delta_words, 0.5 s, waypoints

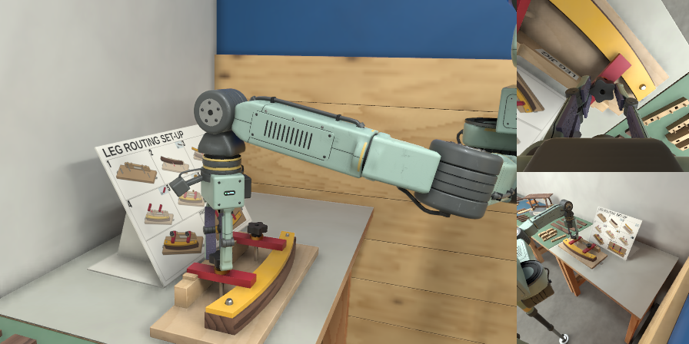R -56 322 733, 0 100 0, 36 0 -93, 39. Base. Camera 424, 1 23 97, 100 -2 0

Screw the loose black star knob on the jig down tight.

R right 1 cw 31 open 15 B500500500
